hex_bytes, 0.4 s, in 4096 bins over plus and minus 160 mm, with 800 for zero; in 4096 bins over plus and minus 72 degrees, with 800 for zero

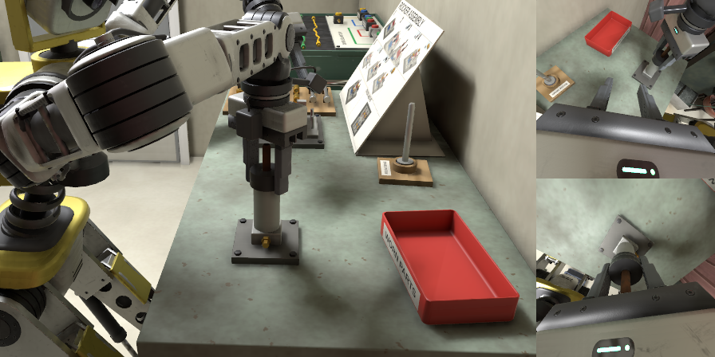R -3 351 700, 0 100 -1, 72 0 -69, 49. L 35 253 896, 30 64 -70, -92 0 -39, 44. Base. Camera 466, 0 45 89, 100 0 0

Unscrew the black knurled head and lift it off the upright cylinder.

80080080080080080074B800800800800800800999800800800
